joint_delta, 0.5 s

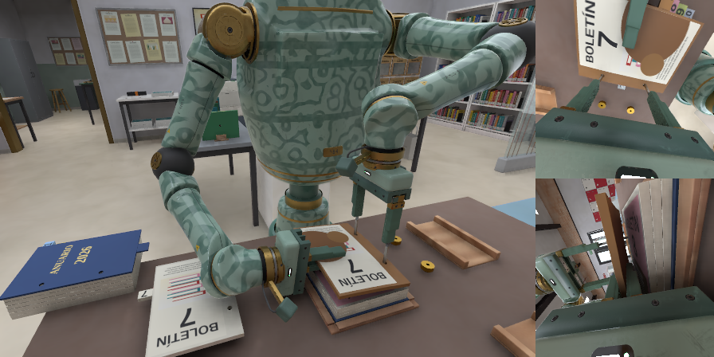R joints 9 31 -24 80 -81 82 -40, 375 -134 58, 8 99 -10, -1 -10 -99, 7. L joints 88 1 -109 92 106 -85 -156, 371 -56 112, 1 0 -100, -100 8 -1, 85. Torso joints 381. Base. Camera 713 -401 403, -86 33 -40, 37 93 -3

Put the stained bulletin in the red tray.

R495497510504521513491498 L499500498502495501502501 B500500500
